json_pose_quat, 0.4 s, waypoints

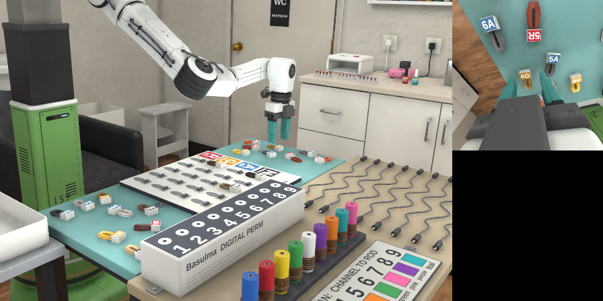R 676 391 47, 0 -1 -100, -15 -99 1, 50. Base. Camera 1502 -888 494, -60 73 -31, 77 64 2
{"arm": {"position": [0.676, 0.391, 0.047], "rotation": [0.003, 0.997, -0.076, -0.001], "gripper": 0.050}, "base": [0.000, 0.000, 0.000]}

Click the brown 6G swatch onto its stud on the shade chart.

{"arm": {"position": [0.678, 0.397, 0.031], "rotation": [-0.001, 0.997, -0.075, 0.002]}}
